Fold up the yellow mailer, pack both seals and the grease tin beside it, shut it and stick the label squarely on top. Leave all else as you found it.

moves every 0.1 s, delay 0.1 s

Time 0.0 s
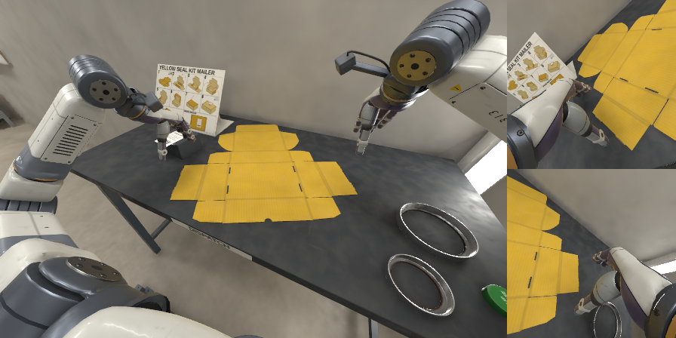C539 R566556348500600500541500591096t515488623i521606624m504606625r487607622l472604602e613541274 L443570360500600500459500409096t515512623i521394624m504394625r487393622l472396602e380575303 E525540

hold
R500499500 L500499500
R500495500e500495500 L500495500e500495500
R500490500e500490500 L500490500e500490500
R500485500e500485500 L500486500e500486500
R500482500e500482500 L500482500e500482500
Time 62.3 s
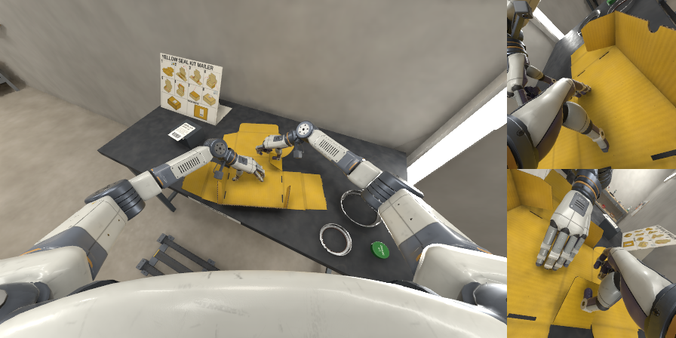C553 R514653381479598505405479523029t516517607i516577608m506544575r490540566l478539560e587600307 L494662357506600502400506501096t515519619i521394624m504393625r488394622l472397603e412604302 E500554

hold
hold
hold
R500504504
R499505504
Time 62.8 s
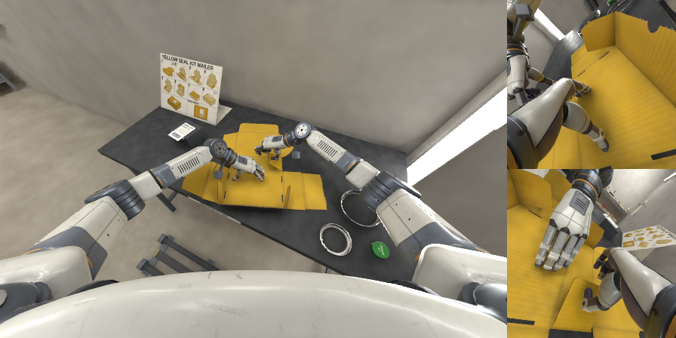C553 R514653381479598506405479523028t516517606i516577608m506544575r490540566l478539560e586601307 L494662357507600502400507501096t515518619i521394624m504393625r488394622l472397603e412604302 E500554

hold
Lt496497501
Rt501499500
hold
R499505504
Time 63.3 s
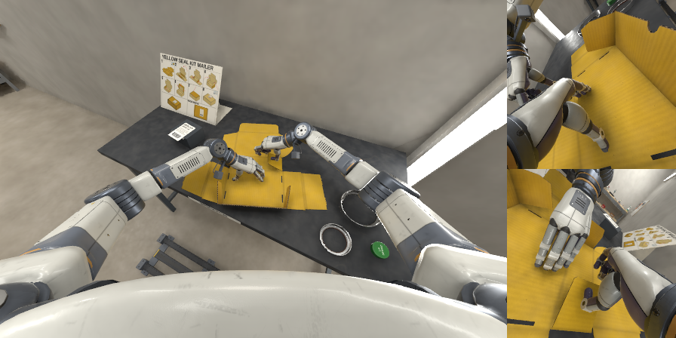C553 R513653381479598506405479523029t516517607i516577608m506544575r490540566l478539560e586601307 L494662357507600502400507501096t515518618i521394624m504393625r488394622l472397603e412604301 E500554

R493514504t500499500
R487521505
R488522504
R494512504
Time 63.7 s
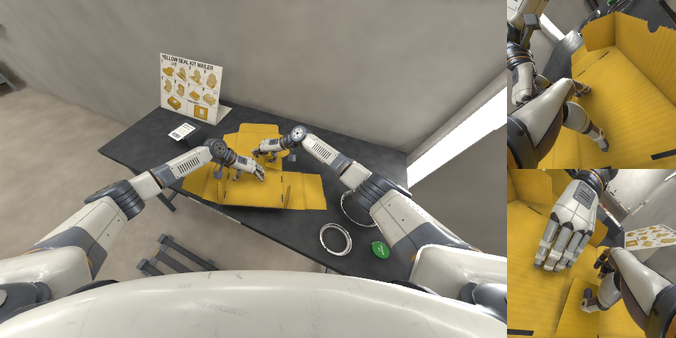C553 R510659381479598505405479523029t516516607i516577608m506544575r490540566l478539560e581603307 L494662357507600502400507501096t515518618i521394624m504393625r488394622l472397603e412604301 E500554

R502488504 Lm500512503
R508464504
R512453503e526480503 L494523499
R516455502
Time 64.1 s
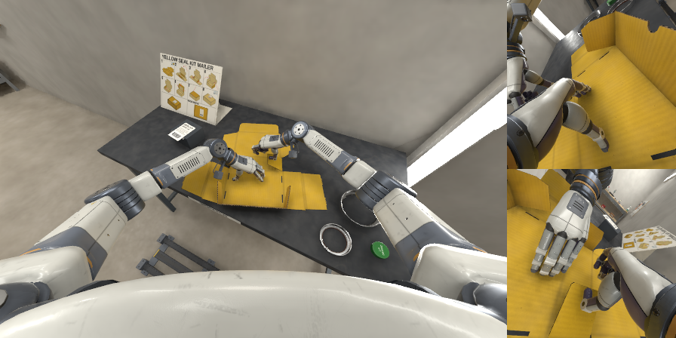C553 R512647381479598506405479523029t516516607i516577608m506544575r490540566l478539560e587598308 L494662357507600502400507501096t515518618i521394624m504393625r488394622l472397603e412604301 E500554

R527465502
R538478501
R547490499
R550501496
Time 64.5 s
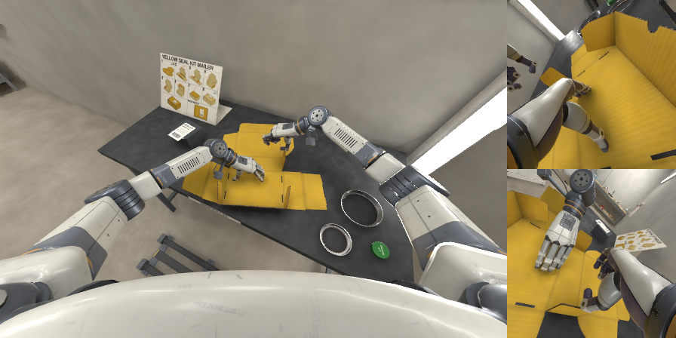C553 R527635380479598506405479523029t516516607i516577608m506544575r490540566l478539560e599594304 L494662357507600502400507501096t515518618i521394624m504393625r488394622l472397603e412604301 E500554

R548508490
R544512483e530499475
R540515476499499500500e531498471
R536517471 Lm501512503
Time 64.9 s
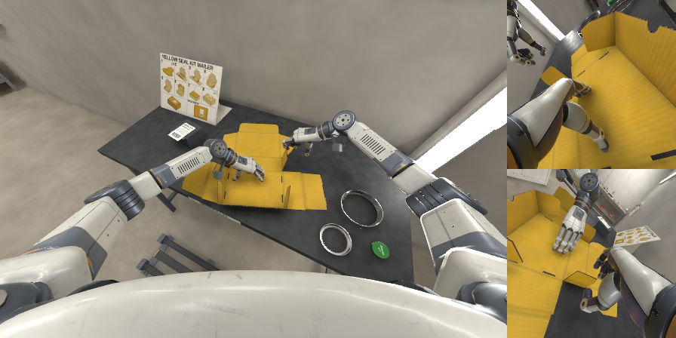C553 R546638372479598506405478523029t516516607i516577608m506544575r490540566l478539560e612593293 L494662357507600502400507501096t515518618i521394624m504393625r488394622l472397603e412605301 E500554

R533519468499499500500
R532519467499499500500
R531519467499499500500
R531520467499499500500
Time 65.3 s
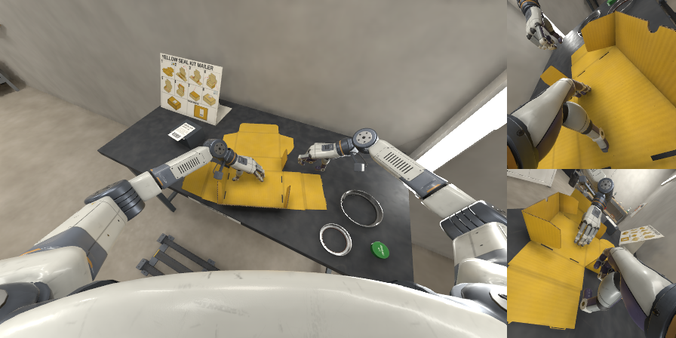C553 R560645356479598506405479522029t516516607i516577608m506544575r490540566l478539560e623593278 L494662357507600502400507500096t515519618i521394624m504394625r488394622l472397603e412605301 E500554

R530523468499498500500
R526528472
R516538483e504504486
R505543493
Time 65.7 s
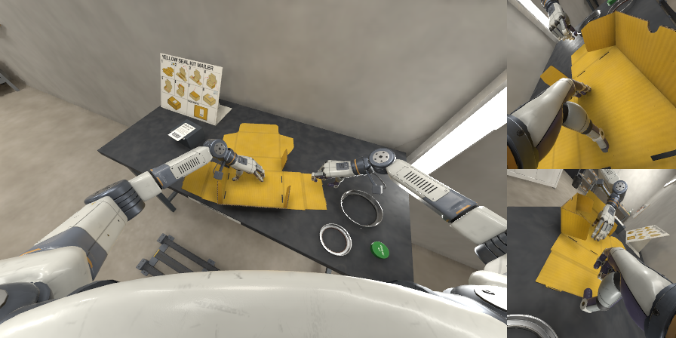C553 R571656344479598505404478520029t516516607i516577608m506544575r490540566l478539560e629592267 L494662357507600503400507500096t515519618i521394624m504394625r488394622l472397603e412605302 E500554

R498533500
R494518503
R490508504
R487506504
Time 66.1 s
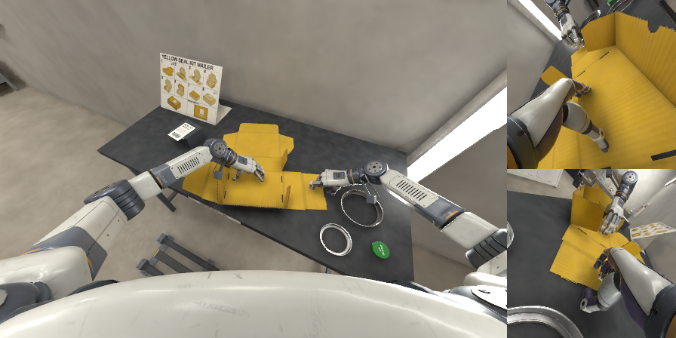C553 R570664343479598505404479520029t516516607i516577608m506544575r490540566l478539560e627595268 L494662357507600502400507500096t515518618i521394624m504393625r488394622l472397603e412604301 E500554

R490506504
Rt500501500
hold
Lm502511504
Rt500502499
R494503503t500503499
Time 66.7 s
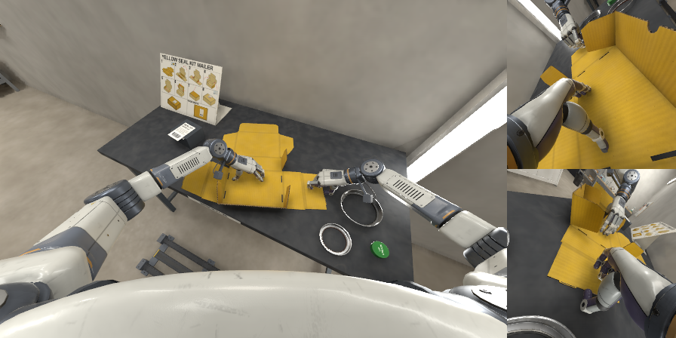C553 R568664344480598505404480520030t516515607i516577608m506544575r490540566l478539560e626595269 L494661357507600503400507500096t514519618i521394624m504394625r488394622l472397603e411605302 E500554

R493500503
R492496504
R492492504 Lm501511503
R491489504t501504498
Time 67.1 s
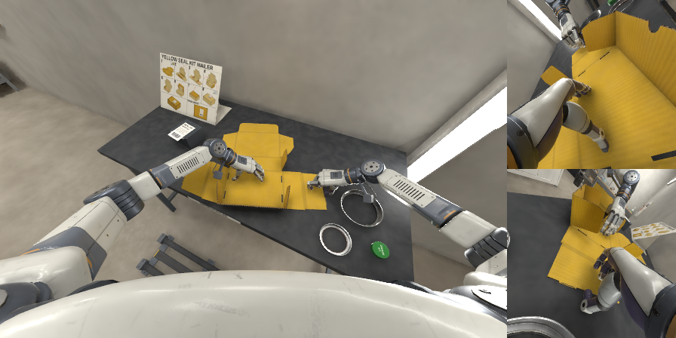C553 R568663343480598505404480520031t515515608i516577608m506544575r490540566l478539560e626595268 L494661357507600502400507500096t515519618i521394624m505394626r488394622l472397603e411604301 E500554

R490487504
R489486504t501505497
R488486505t500506497 Lm500510503
R486487504t500506497
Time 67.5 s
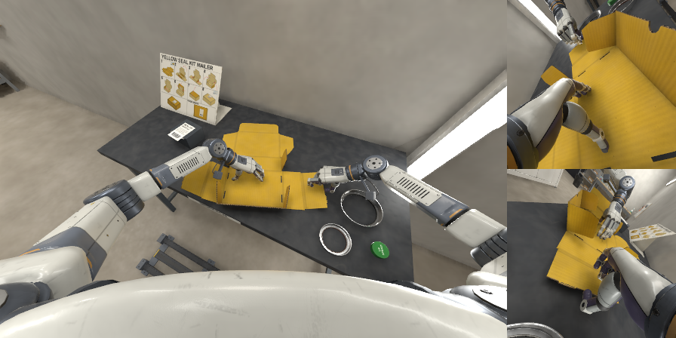C553 R567658343480598505404479520031t516515608i516577608m506544575r490540566l478539560e627593268 L494661357507600503400507500096t515519618i521394624m505394626r488394622l472397603e411604301 E500554

R484489504 Lt497496502
R482490505
R484492505 Lm501509502
R495493504
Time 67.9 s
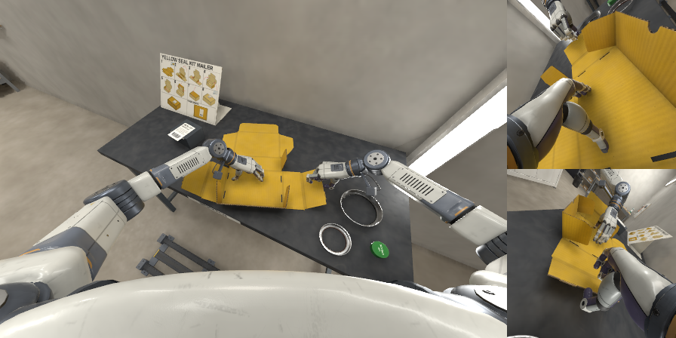C553 R564651344480598505404479520028t517517606i516577608m506544575r490540566l478539560e628591269 L494661357507600503400507500096t514519618i521394624m504394626r488394622l472397603e411605302 E500554

R507497503
R514509503t499499500e503496497
R515522502t500497501
R514528502t500496502
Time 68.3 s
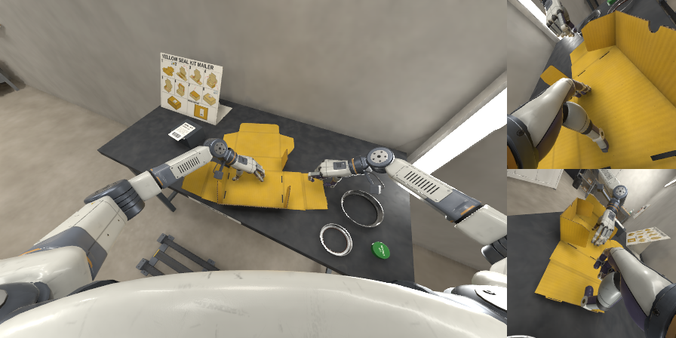C553 R566650343479598505404479520025t516520605i516577608m506544575r490540566l478539560e630589267 L494661357507600502400507500096t515519618i521394624m504393625r488394622l472397603e412604301 E500554

R511529503t500497501
R505527503
R498523503 Lm500510504
R490514504
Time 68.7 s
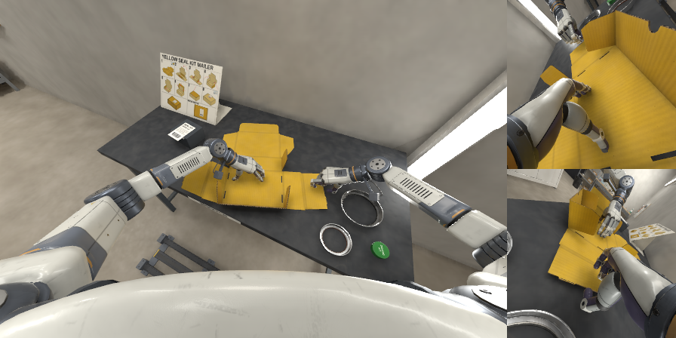C553 R570661343479598505404478520029t516517607i516577608m506544575r490540566l478539560e628593267 L494662357507600502400507500096t515519618i521394624m504394625r488394622l472397603e412604301 E500554

R484506505
R484499505
R487494504
R491485504
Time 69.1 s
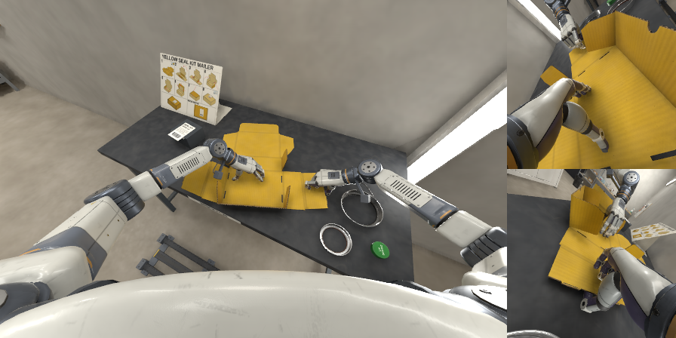C553 R564663343479598505404479520029t516516607i516577608m506544575r490540566l478539560e626596269 L494661357507600502400507501096t515519618i521394624m504393625r488394622l472397603e412604301 E500554

R490476504
R485464505
R478457506e506483507
R471456506 Lm501510503
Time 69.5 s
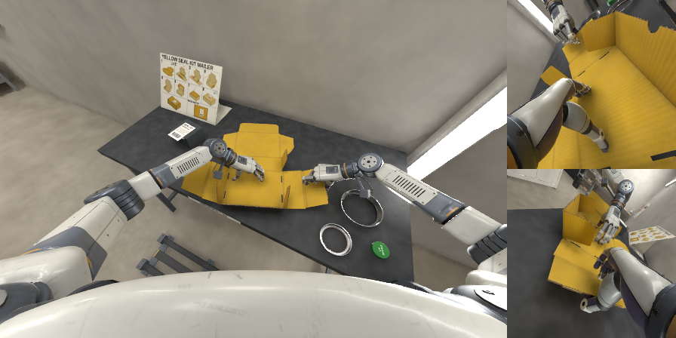C553 R560653343479598505404479520029t516516607i516577608m506544575r490540566l478539560e627593269 L494661357507600502400507501096t515519618i521394624m504394625r488394622l472397603e412604301 E500554

R465460506
R460465507
R456472507
R453479507t500501500
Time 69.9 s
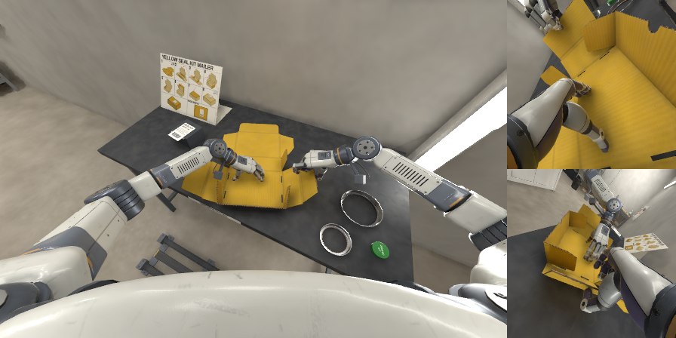C553 R546635345479598505404479520029t516516607i516577608m506544575r490540566l478539560e627589276 L494662357507600502400507500096t515519618i521394624m504394625r488394622l472397603e412604301 E500554

R453486508
R457494508
R463499507
R479501505 Lm500510503
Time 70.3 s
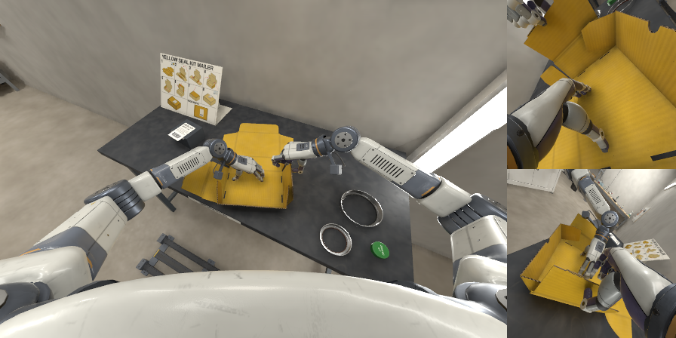C553 R525628346479598504404479520029t516517607i516577608m506544575r490540566l478539560e617593288 L494662357507600502400507500096t515519618i521394624m504394625r488394622l472397603e412604301 E500554

Rt500500499
hold
hold
hold
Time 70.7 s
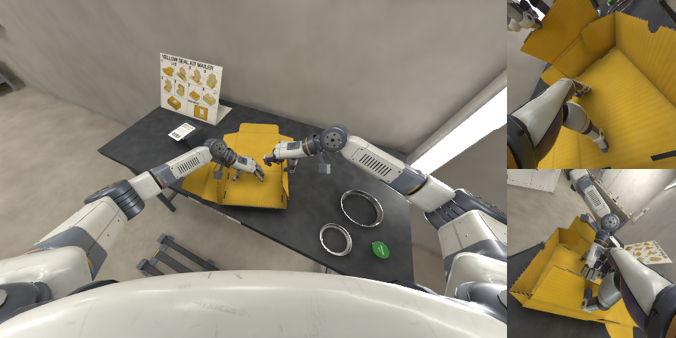C553 R521627346479598505404479520029t516517607i516577608m506544575r490540566l478539560e616593289 L494662357507600502400507501096t515519618i521394624m504394625r488394622l472397603e412604301 E500554

R515495503
R530487502e520484487
R538484501
R532488499499501500500
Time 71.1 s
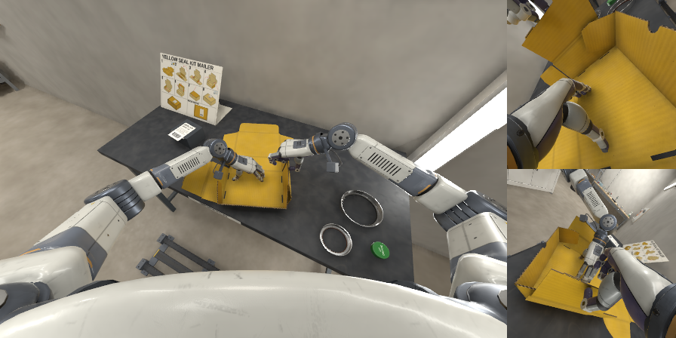C553 R528624346479598505404479520029t516517607i516577608m506544575r490540566l478539560e620590286 L494662357507600502400507501096t515519618i521394624m504394625r488394622l472397603e412604301 E500554

R506501487500505502500
R478515474501509503500
R465522466501510504500t500499500
R463522465501511505500
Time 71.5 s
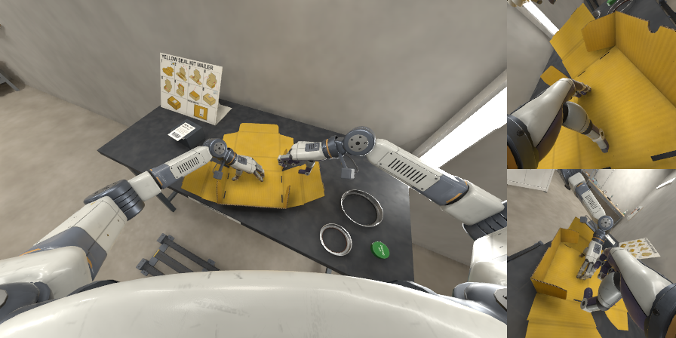C553 R529624337477597508407475528028t516517606i516577608m506544575r490540566l478539560e626589277 L494661357507600502400507501096t515519618i521394624m504394625r488394622l472397603e412604301 E500554

R463521466501511506500
R464522467502510506500
R470530472502509505500 Lm501509502
R477539480501507503500
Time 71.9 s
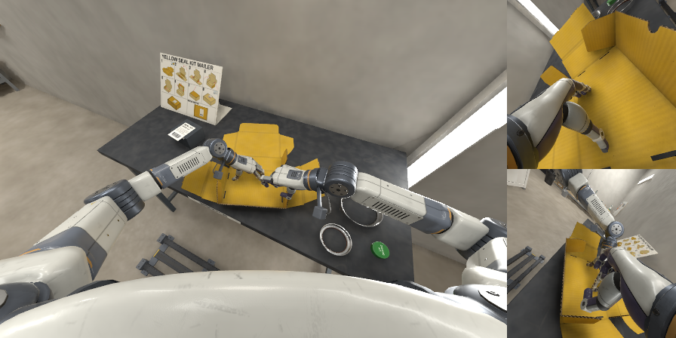C553 R513633321471594515415467541029t516516607i516577608m506544575r490540566l478539560e622601269 L494661357507600502400507501096t515519618i521394624m504394625r488394622l472397603e412604301 E500554

R488549491500504501500
R496551501
R501527515
R502499526
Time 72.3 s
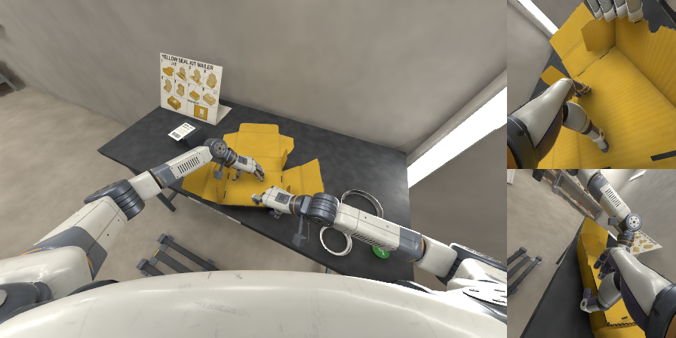C553 R509652317470594516418466545029t516516607i516577608m506544575r490540566l478539560e617610264 L494662357506600502400506500096t514519618i521394624m504393624r488394622l472397603e412604301 E500554

R502489532 Lm501510504
R502490528
R501479512
R500465496t499501500
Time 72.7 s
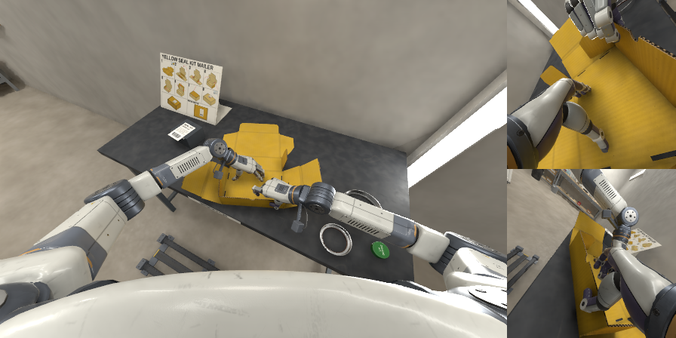C553 R510648326470594517418466545030t517516607i516577608m506544575r490540566l478539560e617607270 L494661357507600502400507500096t515519618i521394624m504393625r488394622l472397603e412604301 E500554

R499457493
R500458501 Lm500510503
R508474522498496497500
R515490541497492494500
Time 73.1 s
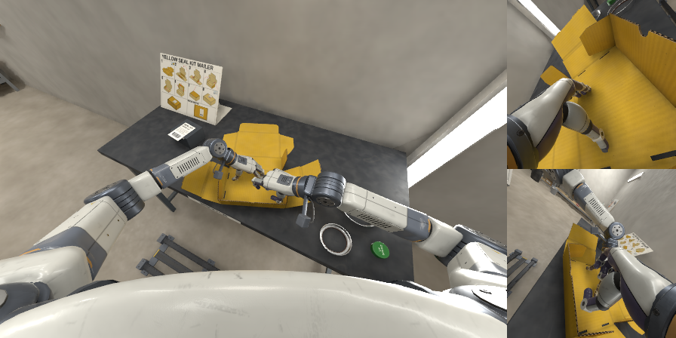C553 R510631324470594517418465545029t516517607i516577608m506544575r490540566l478539560e619603273 L494661357507600503400507500096t514519618i521394624m504393625r488394622l472397603e412604302 E500554

R519498551496491493500
R519499551496491493500
R519498550496490493500
R519498550496490493500
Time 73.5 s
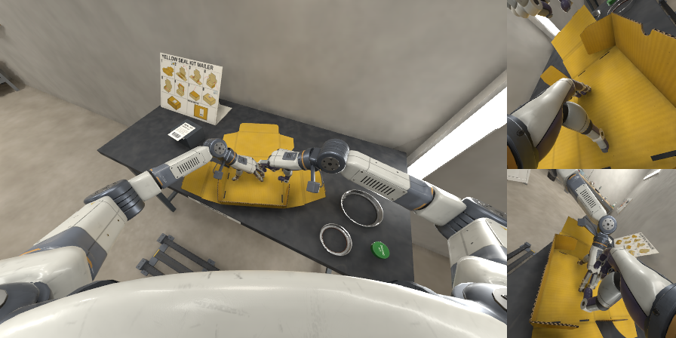C553 R518627343479597509409477534029t516517607i516577608m506544575r490540566l478539560e617592289 L494661357507600502400507500096t515519618i521394624m504393625r488394622l472397603e412604301 E500554

R519498550496490493500
R519498550497491493500 Lm500510504
R519498549497491493500
R519500549497491493500
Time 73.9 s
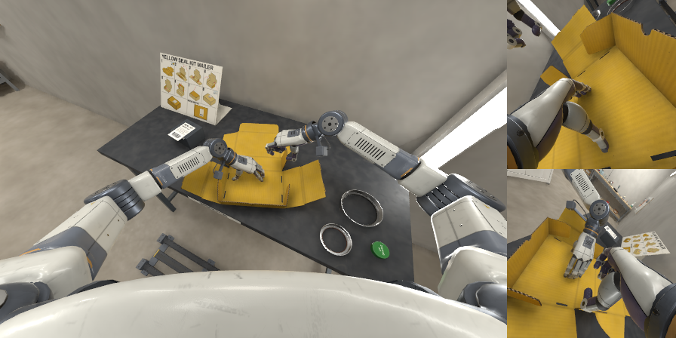C553 R525626360487599503404486523029t516517607i516577608m506544575r490540566l478539560e611589298 L494661357507600502400507501096t515519618i521394624m504393625r488394622l472397603e412604301 E500554

R519502550497491493500
R518507547497491493500
R512523534498494494500
R507537520499497496500 Lm501510503
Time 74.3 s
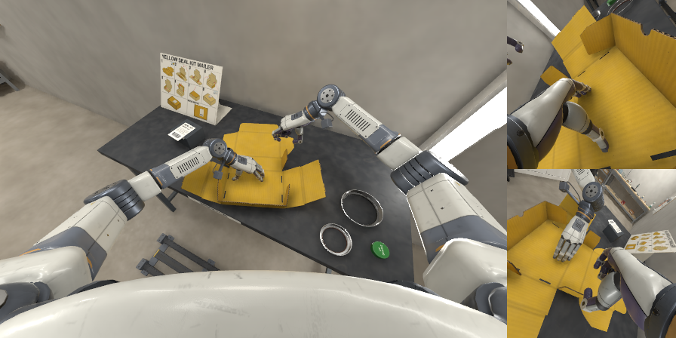C553 R534625379496600497401496510029t516517607i516577608m506544575r490540566l478539560e597584311 L494661357507600502400507501096t515518619i521394624m504393626r488394622l472397603e412604301 E500554

R504531510499499498500
hold
R500504504 Lm500510502
hold
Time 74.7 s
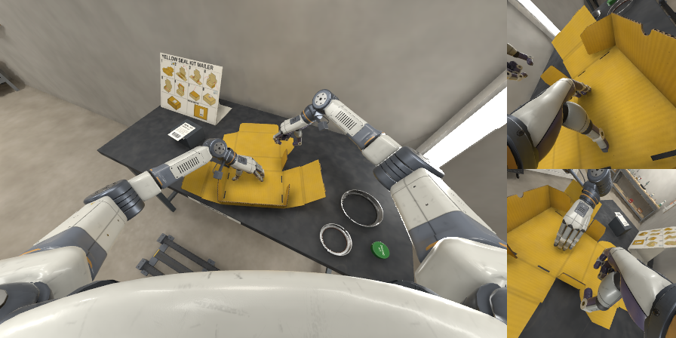C553 R535635383499600496400500507029t516517607i516577608m506544575r490540566l478539560e590585313 L494661357507600502400507501096t515519618i521394624m504394626r488394622l472397603e412604301 E500554

R500506504t501506500i501495500
R500517504
R500530504i501495500
R500532504i500495500
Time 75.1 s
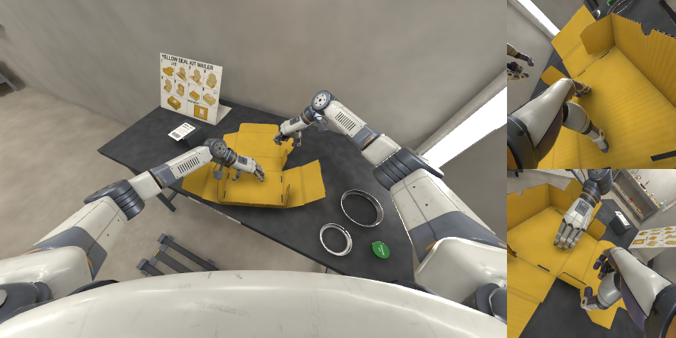C553 R535639383499600496400500507022t517522607i517573608m506544575r490540566l478539560e589588313 L494662357507600502400507501096t514519618i521394624m504394625r488394622l472397603e412604301 E500554

R500528504i500495500
R500524504i500495500e495504500
R500521503t500496499i501495500 Lm501510504
R500513504i500495500
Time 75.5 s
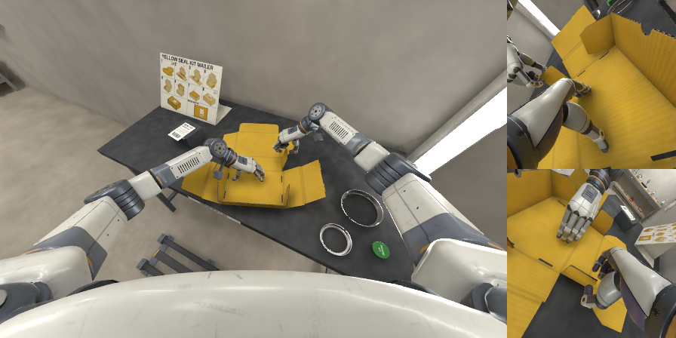C553 R536649383500600496400500507018t517523607i517567608m506544575r490540566l478539560e586590313 L494662357507600502400507501096t514519618i521394624m504394625r488394622l472397603e412604301 E500554

R499507503t499497500i500495500
Rt499498500i500495500
Ri501495500
Ri501495500
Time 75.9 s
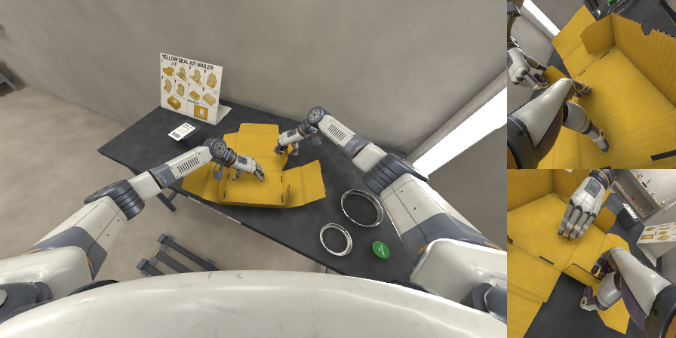C553 R535651383499600496400500507019t516519606i518561608m506544574r490540566l478539560e586591313 L494661357507600502400507500096t515519618i521394624m504393625r488394622l472397603e412604301 E500554

Ri501495500
Ri500495500
Ri500495499
Ri500495499 Lm500510503
